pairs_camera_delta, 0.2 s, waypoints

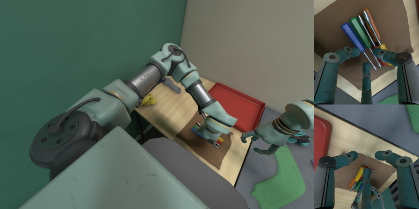R 434 176 479, 1 64 77, -75 51 -42, 40, tips 0 -28 147, 24 14 147, -24 14 146. L 261 158 559, 21 44 87, 66 -72 20, 31, tips 0 24 146, 20 -12 147, -20 -11 147. Base. Camera 588, 0 -64 -77

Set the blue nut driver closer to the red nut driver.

R: position x=+0 y=+0 z=+0 rotation rx=-0.2 ry=+0.4 rz=+0.4 grip=+1 thumb thumb_x=+0 thumb_y=+0 thumb_z=+0 index index_x=+0 index_y=+0 index_z=+0 middle middle_x=-1 middle_y=+1 middle_z=+1 | L: position x=-27 y=-1 z=+6 rotation rx=+2.0 ry=+1.2 rz=-1.6 grip=+1 index index_x=+0 index_y=+0 index_z=+0 middle middle_x=+0 middle_y=+0 middle_z=+0 | base forward=+0 left=+0 turn_left=+0.0
